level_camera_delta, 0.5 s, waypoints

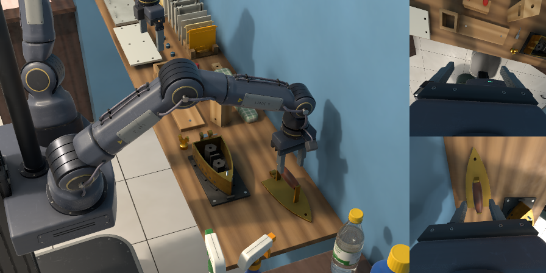R 226 1087 1117, 0 100 0, -90 0 -43, 52. L -169 915 1498, 0 100 0, 48 0 -88, 110. Base. Camera 2018, -1 66 75, 100 1 0

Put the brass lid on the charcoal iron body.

R500557500499500500500 B500500500
